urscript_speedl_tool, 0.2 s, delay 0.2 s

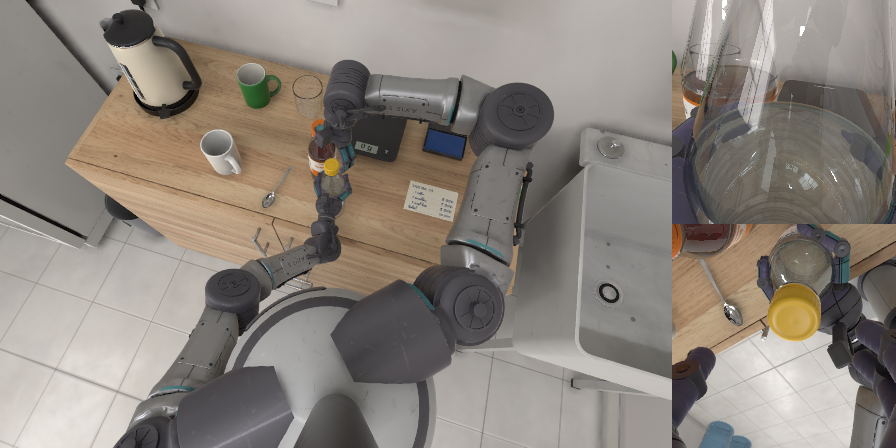R -8 568 363, -14 99 3, 68 12 -72, 62, tips 0 -37 96, 8 36 97, -8 36 97. L -6 694 384, 14 0 99, 99 0 -14, 35, tips 0 27 95, 8 -19 96, -8 -19 96. Camera 821, 0 93 36, 100 0 0

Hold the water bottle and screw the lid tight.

speedl(in_tool([0.001, 0.006, 0.011, 0.76, 0.12, -1.45]), a=5) # right
rq_move(66) # right
set_thumb([0.000, 0.000, 0.000]) # right
set_index([0.000, 0.000, 0.000]) # right
set_middle([0.000, 0.000, 0.000]) # right
speedl(in_tool([0.000, 0.000, 0.000, 0.00, 0.00, 0.00]), a=5) # left
rq_move(194) # left
set_thumb([0.000, 0.000, 0.000]) # left
set_index([0.000, 0.000, 0.000]) # left
set_middle([0.000, 0.000, 0.000]) # left
